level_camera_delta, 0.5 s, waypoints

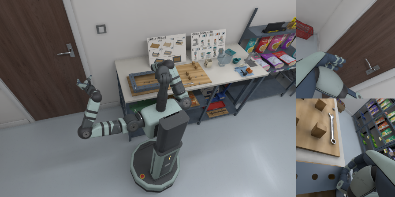R 221 1195 1190, 2 100 1, 91 -1 -42, 0, tips 14 33 90, 17 40 91, 5 37 53, -8 36 47. L -412 900 912, -8 5 100, 94 -34 9, 81, tips 13 10 103, 18 -89 104, 3 -89 105, -11 -90 102. Base. Camera 2081, 3 77 64, 100 -4 0

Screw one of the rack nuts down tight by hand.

R498502493499474502517t500486500i497521501m500499508r500497509 L500500499500500500500 B500500500
